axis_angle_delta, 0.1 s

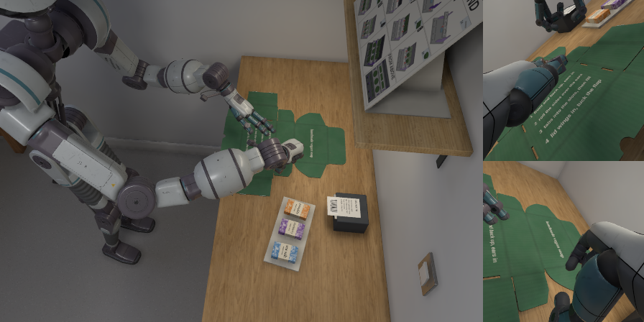R 835 98 943, 5 9 -99, 50 86 10, 24, tips 24 27 134, 25 89 135, 8 54 93. L 612 269 885, 16 -5 -99, -95 26 -17, 35, tips 73 -128 92, 37 -177 119, 6 -189 126. Base. Camera 916 -831 2220, -16 56 -81, 96 28 0

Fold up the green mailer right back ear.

right position: 0.0 0.0 0.0; rotation: 0.59 -0.02 -0.81 0.1; gripper: 2.4; thumb: 0.0 0.0 0.0; index: 0.0 0.0 -0.1; middle: 0.0 0.0 0.0
left position: 0.0 0.0 -0.7; thumb: 0.0 0.0 0.0; index: 0.0 0.0 0.0; middle: 0.0 0.1 0.1
